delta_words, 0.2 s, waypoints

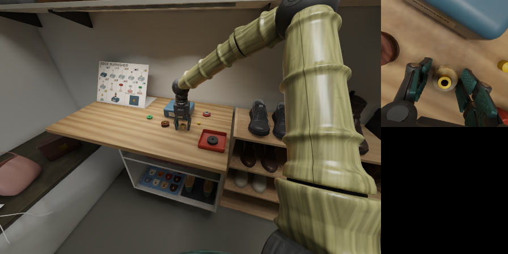R -45 483 677, 1 100 0, 100 -1 -8, 56. Head -27 36. Camera 502, 0 59 81, 100 0 0

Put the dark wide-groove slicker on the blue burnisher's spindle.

R left 1 up 23 open 1
